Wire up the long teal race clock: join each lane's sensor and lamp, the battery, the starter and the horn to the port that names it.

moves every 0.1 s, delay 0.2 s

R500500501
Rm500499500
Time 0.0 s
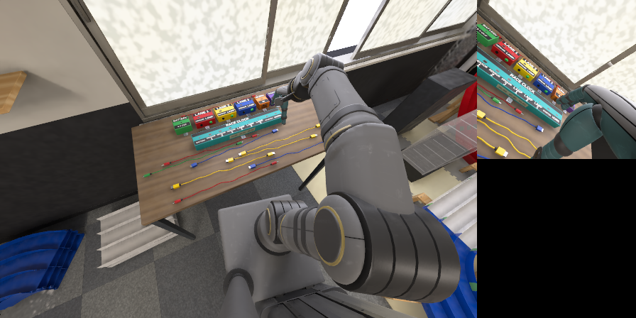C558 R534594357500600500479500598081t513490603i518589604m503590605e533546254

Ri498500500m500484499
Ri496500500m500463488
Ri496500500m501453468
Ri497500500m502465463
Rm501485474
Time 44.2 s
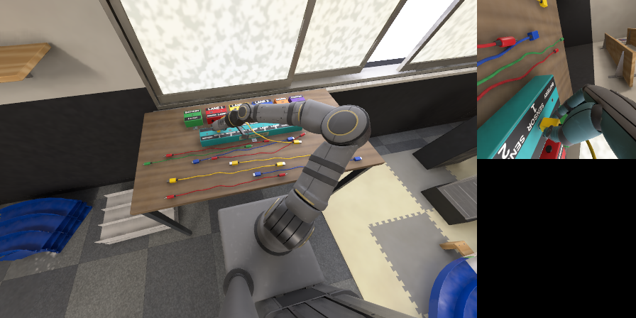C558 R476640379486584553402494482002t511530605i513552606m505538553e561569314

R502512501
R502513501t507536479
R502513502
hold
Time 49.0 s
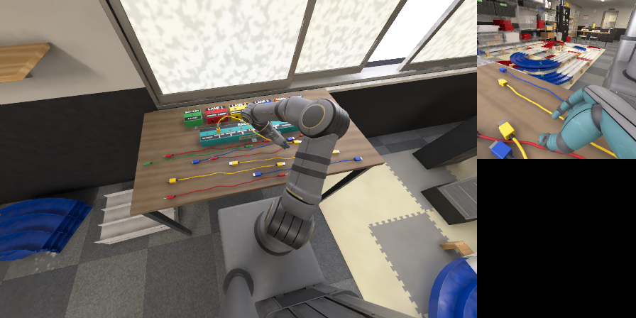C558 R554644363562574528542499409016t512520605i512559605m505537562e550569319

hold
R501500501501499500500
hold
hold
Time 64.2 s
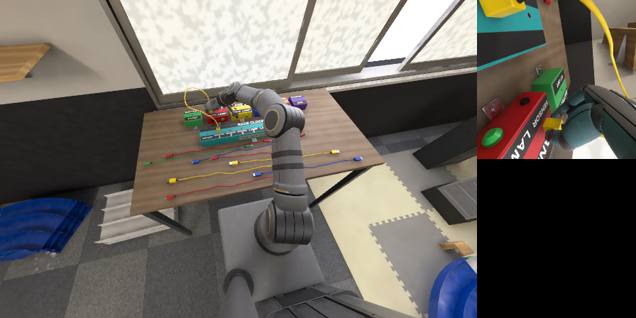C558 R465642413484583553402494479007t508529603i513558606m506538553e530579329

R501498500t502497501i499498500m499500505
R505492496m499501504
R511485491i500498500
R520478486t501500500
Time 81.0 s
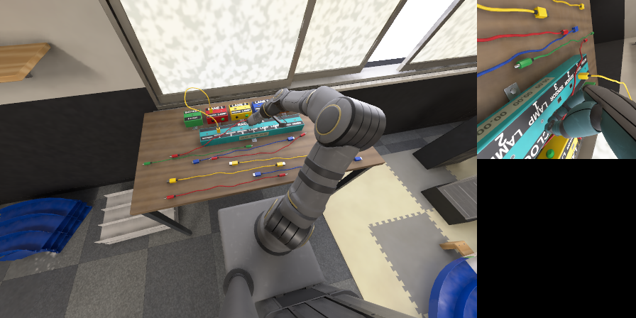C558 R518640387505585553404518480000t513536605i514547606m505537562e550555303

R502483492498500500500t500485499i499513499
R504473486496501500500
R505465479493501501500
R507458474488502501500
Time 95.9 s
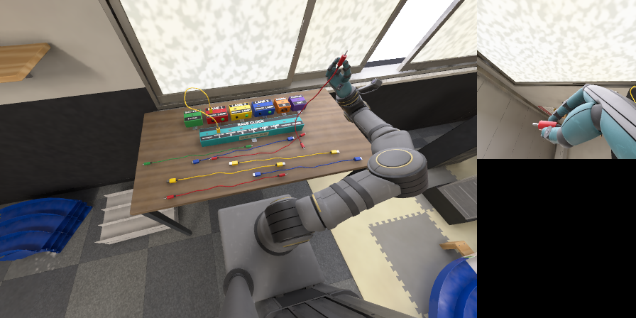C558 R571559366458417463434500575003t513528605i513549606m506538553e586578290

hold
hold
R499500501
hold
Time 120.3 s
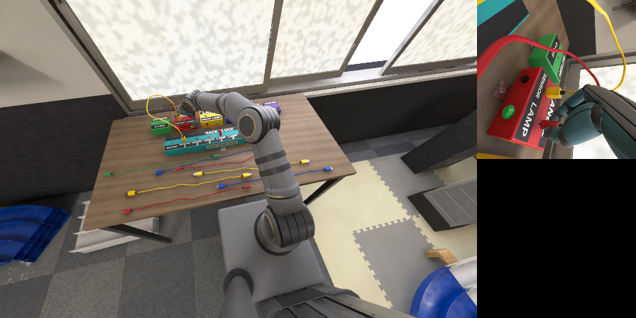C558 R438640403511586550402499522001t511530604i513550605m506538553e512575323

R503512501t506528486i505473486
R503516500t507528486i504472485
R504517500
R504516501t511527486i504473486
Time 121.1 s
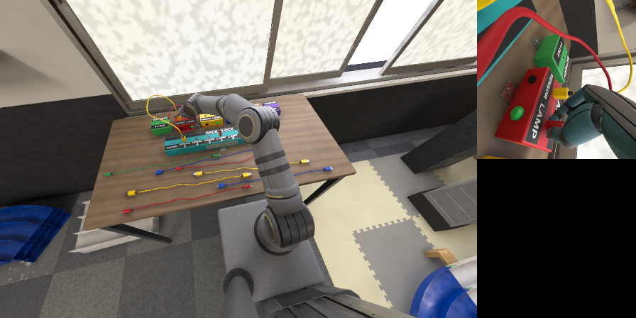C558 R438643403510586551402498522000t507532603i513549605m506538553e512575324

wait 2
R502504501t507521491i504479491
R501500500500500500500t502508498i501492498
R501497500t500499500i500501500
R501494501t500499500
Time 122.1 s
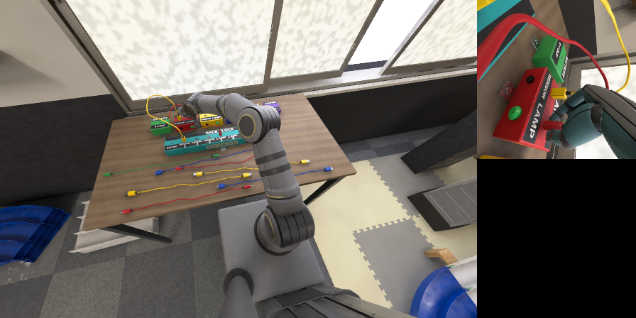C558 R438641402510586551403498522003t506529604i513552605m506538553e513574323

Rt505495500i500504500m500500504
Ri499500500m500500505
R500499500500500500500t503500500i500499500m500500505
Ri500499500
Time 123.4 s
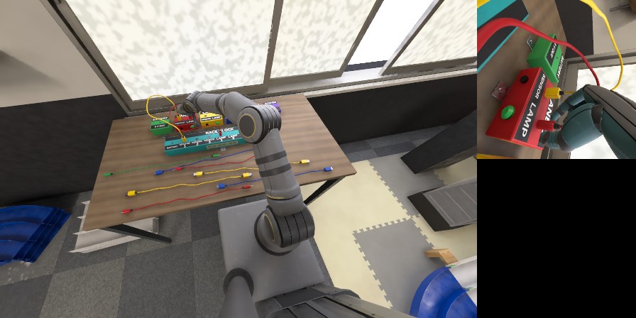C558 R438639402509585552403497523012t512522605i513557605m506537562e513573322

hold
R501498500
Rt501504500i500498500
Rt500506500i500496500
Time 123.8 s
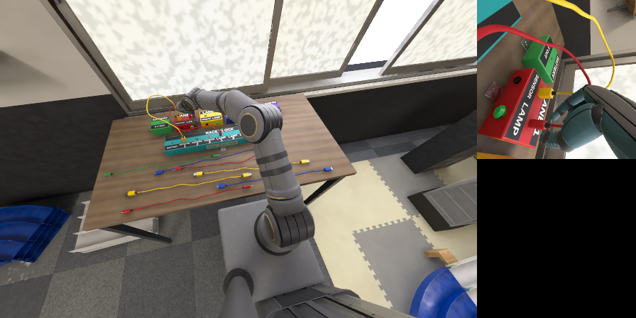C558 R438636402509585552403497523012t512522605i513557605m506536562e513572321

Rt500506500i500496500
Rt500506500i500495500
Rt500505500i500495500
Rt500506500i500495500
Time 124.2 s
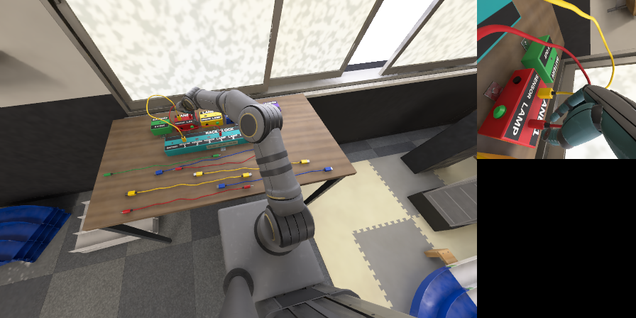C558 R438635402509585552403497523006t513527605i513554605m506536562e513572321

Rt500506500i501495500
Rt500501499i501495500
Rt500505498
Rt501511497i502491497m500500499
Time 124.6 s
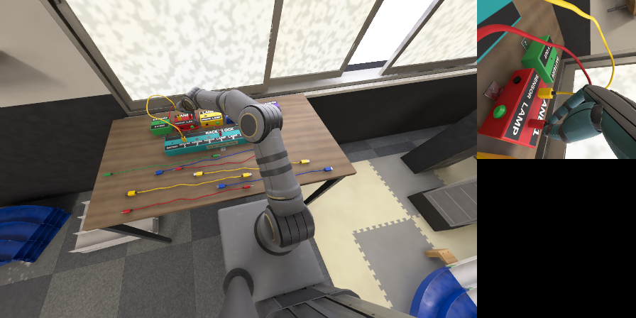C558 R438635402509585552403497523000t513532605i513548606m506536562e513572321

Rt501516495i502486495m500500497
Rt501517494i502485494
Rm500500497
R501502500t502517494m500500497
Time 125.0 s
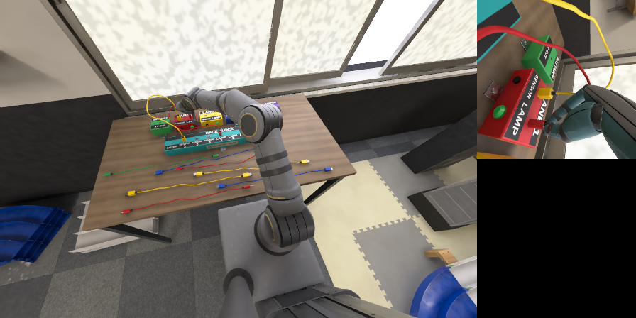C558 R438635402509585552403497523000t513534605i514547606m506536561e513572321

R501505500
R501507500m500500497
R501510501
R501512501
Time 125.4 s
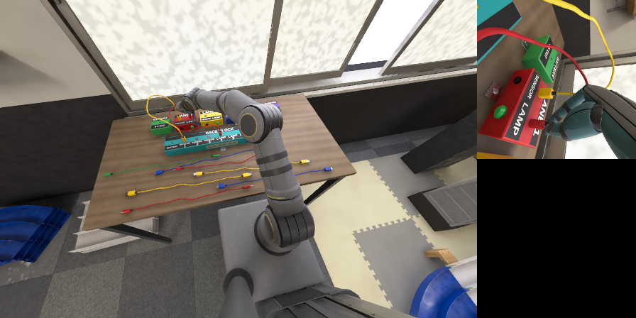C558 R438636402509585552403497523000t512534605i513547606m506537557e513572322

R501513501m500500498
R501512501
hold
Rm500501499
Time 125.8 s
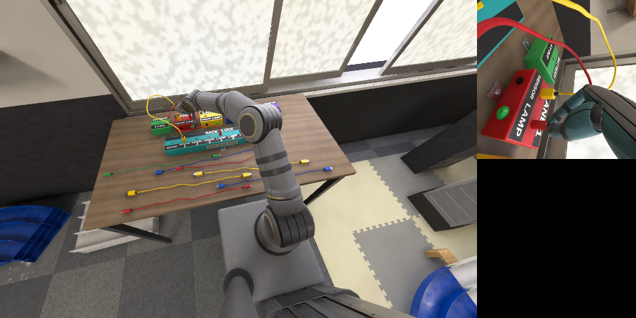C558 R438637403509585553403496522000t509535605i513547606m506537555e512573322

hold
hold
hold
hold
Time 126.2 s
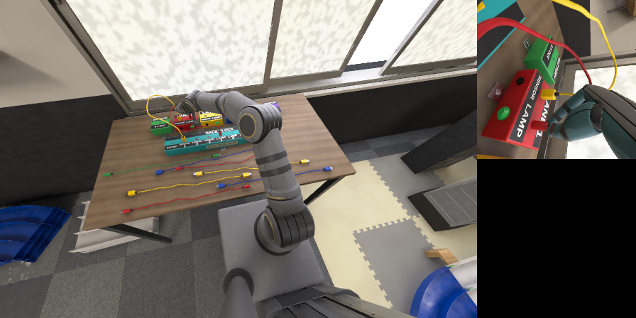C558 R438637402509584553403496522000t508535604i513547606m506538553e512572322

R502505501t506514495i502487495
R501501500t505508497i501491497m500500502
R501500500t505495500i500502499m500499506
Rt505486500i500511499m499499508
Rt504484499i499514499
Rt502488500i499513500m500499503
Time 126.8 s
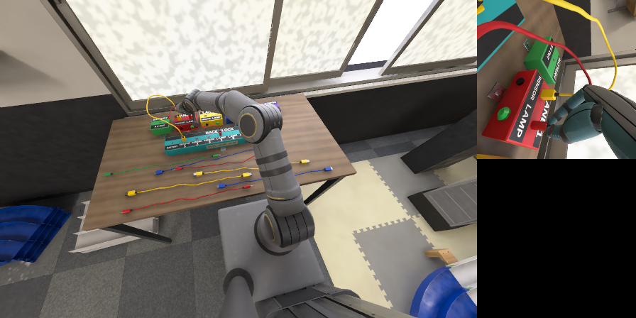C558 R438637402509585552403497522000t510532605i513548605m506537557e513572321

Rt500495500i499505500m500500502
R501498499t500500501i500499500m500500501
R502493494t500501500
R503487487t500501500
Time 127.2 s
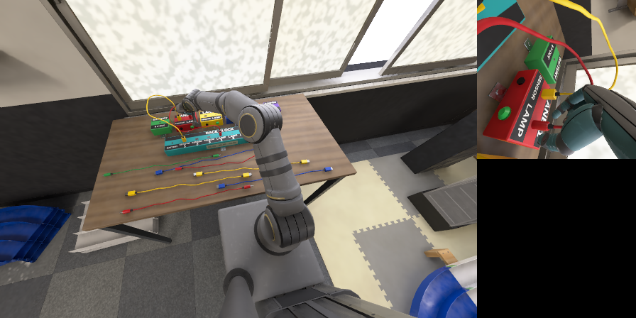C558 R438637402509585552403497523017t513519604i513561605m505536562e513572321

R505479477
R507475468
R512474459
R516476452
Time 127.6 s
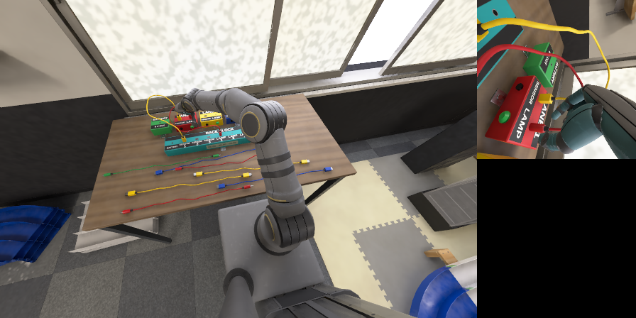C558 R439632397509585552403497523015t513520605i513559605m505536562e514568318

R521479446
R524480442
R526482439499500500500
R526483440498499500500
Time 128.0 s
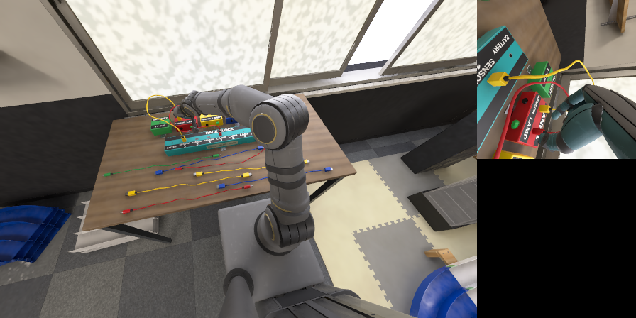C558 R444624380509585552403496522015t513520605i513559605m505536562e518555305

R522488450497498500500
R518493461497497499500
R515497470496496499500
R514498473496496499500
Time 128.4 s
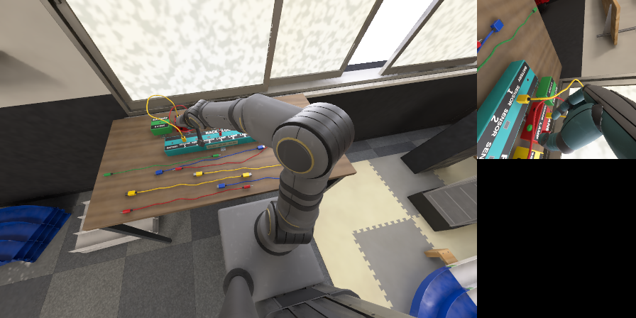C558 R452619361508585551402496521015t513520605i513559605m505536562e526546287

R518500470492491500500
R520501464488485501500
R523502461483479502500
R524505462480475502500
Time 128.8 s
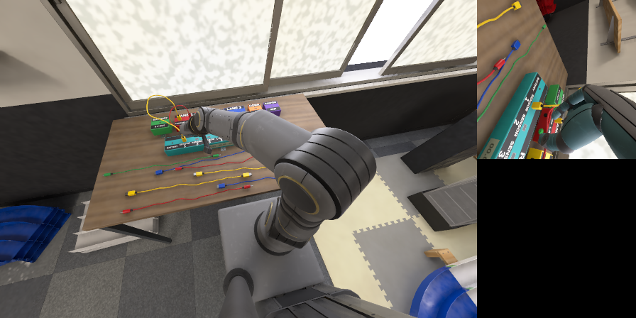C558 R458619351506588546401499515015t513520605i513559605m505536562e524544273

R524510465478473499500
R524512468477471497500
R524514470477471494500
R524514473477471492500
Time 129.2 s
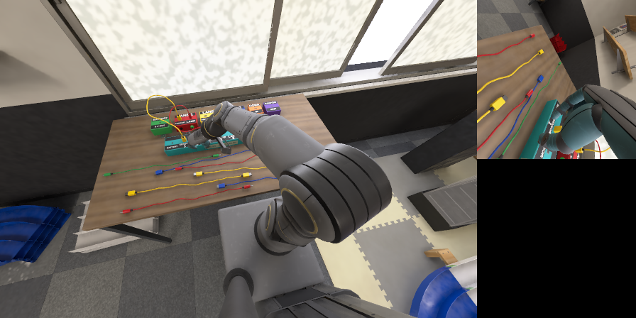C558 R465621337494596526401498486015t513520605i513559605m505536562e525544267

R523515475477471490500
R522515478478471489500
R520515481479471487500
R519516484481471485500
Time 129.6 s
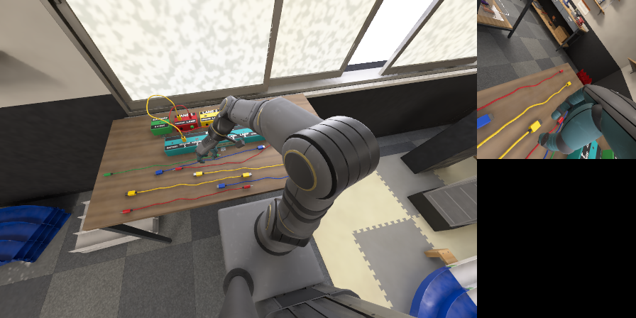C558 R472626327498600499411498454015t513520605i513559605m505536562e528544278

R518516488483471483500
R517516491484471482500
R515515494486471481500
R514516496488471480500
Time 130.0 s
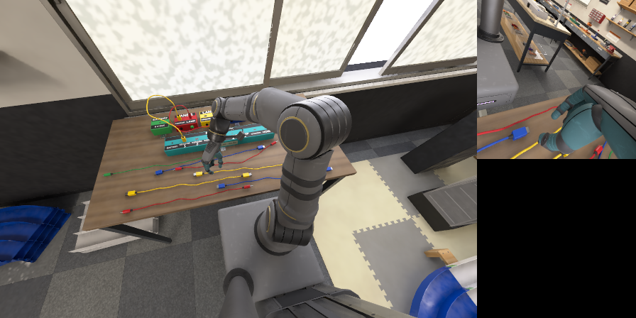C558 R479631321519596480431499427015t513520605i513559605m505536562e529549295

R513516498490471480500
R513516500491471479500
R512516503493471478500
R512516504495472477500
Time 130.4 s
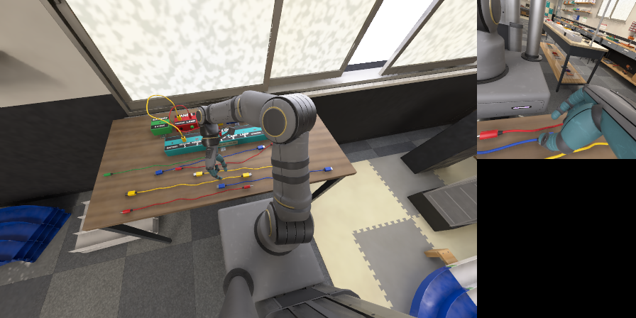C558 R485637319547585478460499409015t513520605i513559605m505536562e524557310

R511516506497472477500
R511516507499472478500
R510514507500474480500
R509512506501478483500
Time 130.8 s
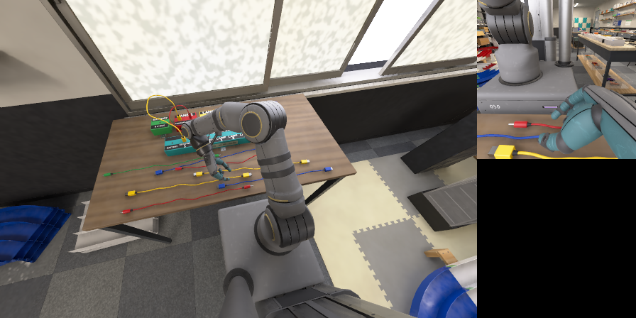C558 R490642321573568494492499400015t513520605i513559605m505536562e514567318

R507508504502486489500
R504504502
hold
R501500500500499500500
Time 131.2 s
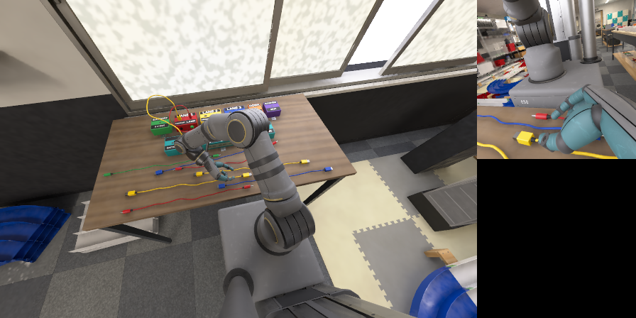C558 R493645323583554513515500401015t513520605i513559605m505536562e505574319

hold
Rt500502500
R506503502
R513507503t500507498i500495499m500500499e502498500
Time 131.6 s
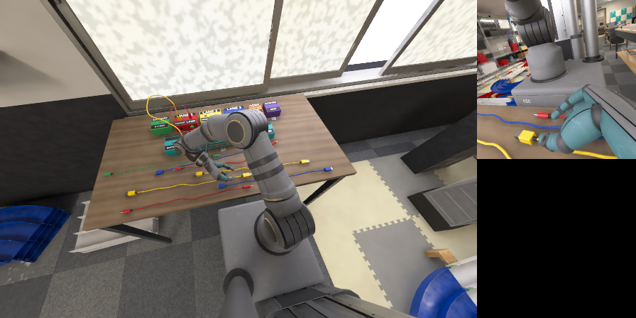C558 R493645324584553514517500401015t513520605i513559605m505536562e505575319

R522512505t500501500i500498500m500501500
R527515506500499500500t500504499i500497500
R526516506t500498501i500502501m500500501
R523516505t500501500i500499500
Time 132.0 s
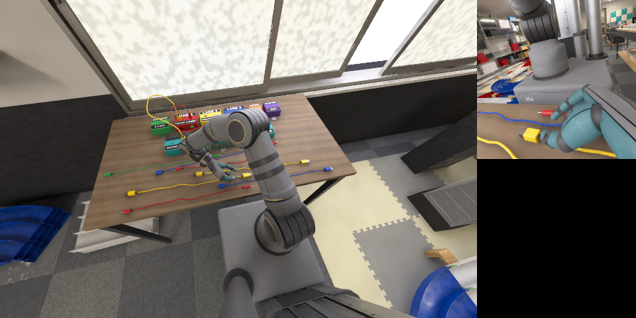C558 R497648324584553514517500401010t513524604i513556605m505537562e505574319

R517514503t500498500i500500501
R512511502
R506507501t500498500
R503503501
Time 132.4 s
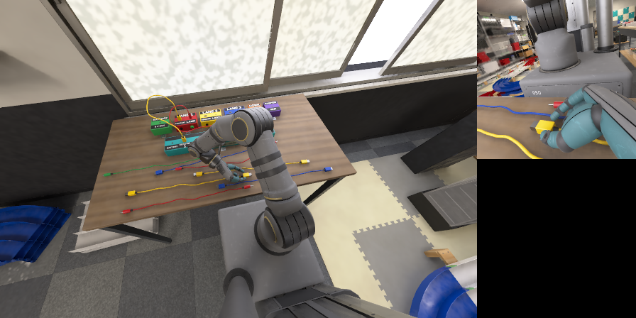C558 R505653326584553515517500402011t513523604i513557606m505536563e508575321

Ri500500499
Rt499500500i500496499
Rt500504501i500494500
hold
Rt499504500i500495500
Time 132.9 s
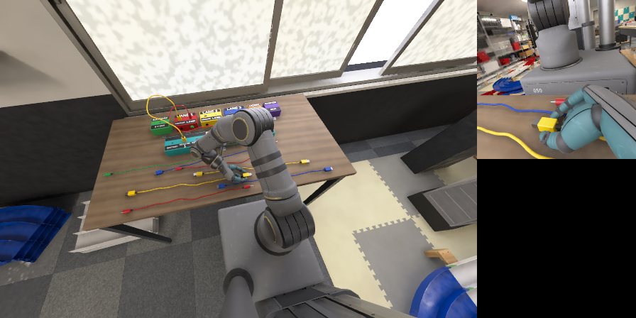C558 R506655326584553515517500402011t513523604i513556605m505536563e508575322

Rt499506500i500493500
Rt499504499i500495499
Rt500510497i501490496m500500498
Rt501516494i503484493m500500497
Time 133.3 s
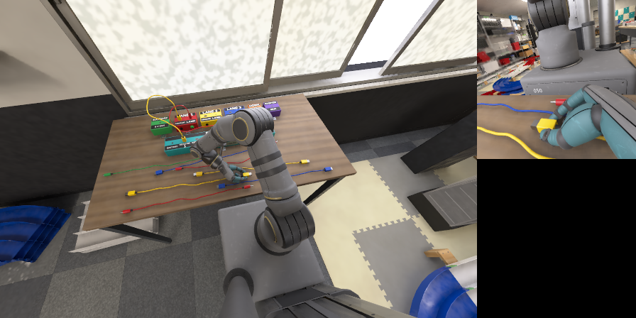C558 R506655326584553515517500402006t513525605i513551606m505536563e508575322

Rt501517494i503483493
R500490500t501518494i503483493m500500497
R501478500t500516495i502484494m500500497
R501468500t500512496i502488496
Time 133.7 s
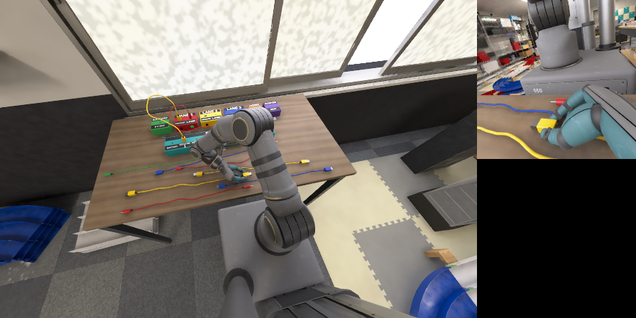C558 R506655326584553515517500402004t514527605i514550606m505537560e508575322

R501465501t500509498i501492498m500500497
R500473500
R500484500t501508498i502491497m500500497
hold
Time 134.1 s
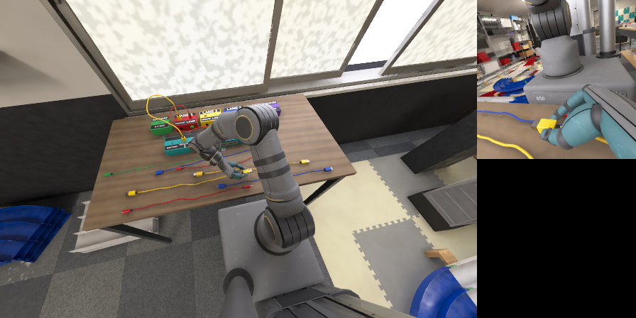C558 R506646326583553515518500402005t513527605i513550606m505537557e510570318

hold
Ri501491497m500501499
Rt501509497
hold
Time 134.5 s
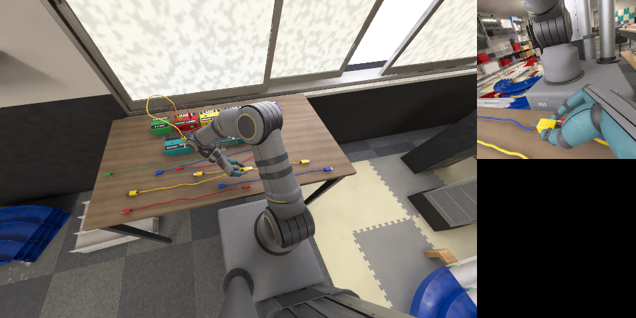C558 R506642326583553515517500402005t513526605i514550606m505537554e511568317

hold
R497498500499504504500
R493495498499509509500
R487492497499515515500
